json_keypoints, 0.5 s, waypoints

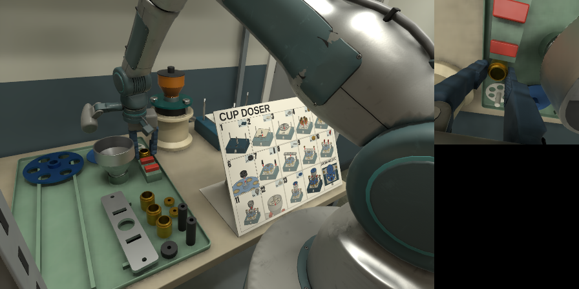R 681 98 39, 11 -2 -99, 13 99 0, 35. Base. Camera 1 275 483, 70 -50 -50, -54 -84 8
{"arm": {"points": [667.0, 100.0, 158.6, 677.3, 70.6, 39.5, 684.4, 124.9, 39.3]}, "base": [0.0, 0.0, 0.000]}

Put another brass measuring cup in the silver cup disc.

{"arm": {"points": [682.1, 100.9, 198.8, 694.6, 88.6, 79.7, 697.2, 108.5, 79.6]}, "base": [0.2, -0.1, 0.000]}
